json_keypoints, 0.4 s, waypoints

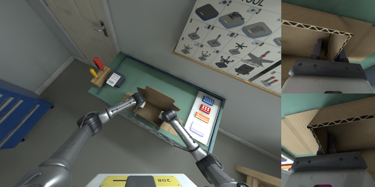R 321 -184 16, 0 0 -100, 49 87 0, 3. L 434 13 16, 0 0 -100, 49 87 0, 36. Base. Head 0 69. Camera 216 0 852, 36 0 -93, 0 -100 0
{"right": {"points": [321.6, -183.6, 136.3, 315.8, -193.3, 16.3, 326.9, -173.7, 16.3]}, "left": {"points": [433.8, 13.2, 136.3, 447.5, 37.8, 16.3, 420.0, -11.2, 16.3]}, "base": [0.0, 0.0, 0.000], "head": [-0.002, 1.201]}

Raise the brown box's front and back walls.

{"right": {"points": [318.7, -188.9, 133.7, 315.6, -192.4, 13.3, 325.6, -174.7, 14.3]}, "left": {"points": [446.2, 36.8, 222.7, 453.1, 51.2, 100.5, 425.8, 2.5, 106.1]}, "head": [-0.010, 1.197]}
